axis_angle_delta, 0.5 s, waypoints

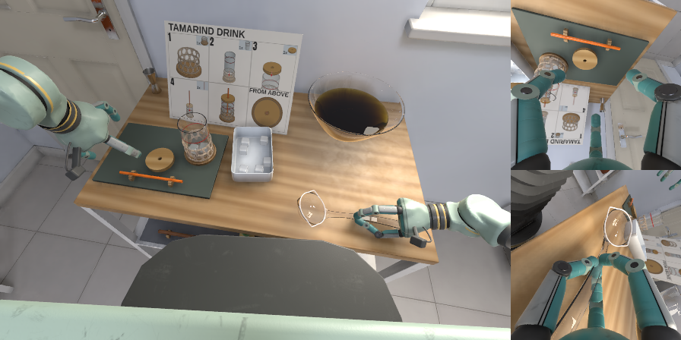R 366 -257 25, 11 90 -42, 88 10 46, 1, tips 0 -5 145, 12 7 145, -5 4 145. L 450 346 199, 42 4 -90, -53 82 -22, 100, tips 0 58 147, 50 -29 147, -50 -29 147. Base. Head 3 56. Camera 96 3 630, 56 3 -83, 5 -100 0

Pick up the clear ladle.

right position: 0.2 -0.1 3.0; rotation: -0.44 -0.88 0.17 0.1; gripper: 2.1; thumb: 0.0 2.0 -1.3; index: -2.6 -1.5 -2.0; middle: 2.5 -1.5 -2.2
left position: 0.0 0.0 0.0; rotation: 0.59 0.52 -0.62 0.8; thumb: 0.0 0.0 0.0; index: 0.0 0.0 0.0; middle: 0.0 0.0 0.0
base: 0.0 0.0 0.0
